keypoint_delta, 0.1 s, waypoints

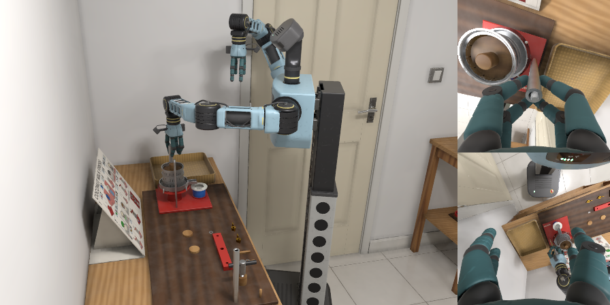R 45 441 1840, 0 100 0, -13 0 -99, 112, tips 19 -66 131, 19 66 131, -19 66 131, -19 -66 131. L -229 761 1740, 0 100 -1, -47 1 88, 11, tips 19 14 131, 19 -14 131, -19 -6 130, -19 5 130. Base. Camera 967, 0 40 92, 100 -1 0

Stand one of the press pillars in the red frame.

R500500499500500500500500500 L500526499505500492495500512t500491496i500515493m500511495r500489494 B500500500
